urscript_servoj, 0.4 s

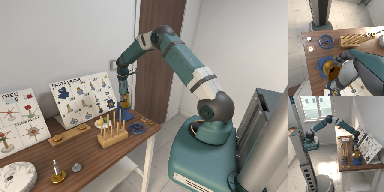R joints 23 51 76 53 -134, 604 -270 1044, 22 -56 -80, -29 75 -60, 62, tips 14 7 124, 24 83 125, 6 84 125. Torso joints 792. Base. Camera 78 519 1528, 39 -80 -45, -88 -47 8
servoj([0.4038, 0.8878, 1.3219, 0.9326, -2.3407])
rq_move(91)
set_thumb([0.014, 0.007, 0.124])
set_index([0.024, 0.083, 0.125])
set_middle([0.006, 0.084, 0.125])
set_torso([0.792])
set_base([0.000, 0.000, 0.0000])

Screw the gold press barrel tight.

servoj([0.4080, 0.9940, 1.1168, 1.0345, -1.4949])
rq_move(138)
set_thumb([0.016, 0.027, 0.123])
set_index([0.023, 0.074, 0.124])
set_middle([0.006, 0.074, 0.123])
set_base([0.000, 0.000, -0.0001])
